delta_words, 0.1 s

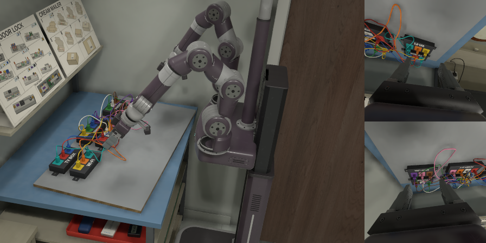R -82 865 1811, -53 84 6, -12 0 -99, 70. L -235 879 1319, -59 80 9, -14 0 -99, 70. Base. Camera 1074, 3 51 86, 100 -6 0

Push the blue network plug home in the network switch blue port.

R left 10 up 2 away 3 tipaway 1 cw 8 tipleft 3 L right 42 up 10 near 18 ccw 3 tipright 2 B500500500
